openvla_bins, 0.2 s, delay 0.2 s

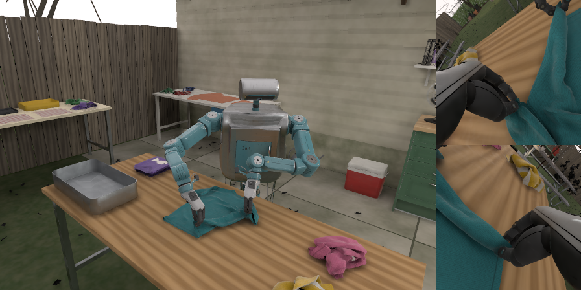R -89 327 1204, -2 94 35, 61 29 -74, 1, tips 16 40 123, 21 56 125, 4 57 124. L 137 294 1281, -2 94 34, 17 -33 93, 0, tips 16 -42 122, 21 -57 124, 4 -56 124. Base. Camera 1576, 2 -94 -34

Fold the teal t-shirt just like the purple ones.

139 130 119 126 134 130 0 128 128 128 128 128 128 128 128 128 146 126 130 127 125 127 0 128 128 128 128 128 128 128 128 128 128 128 128
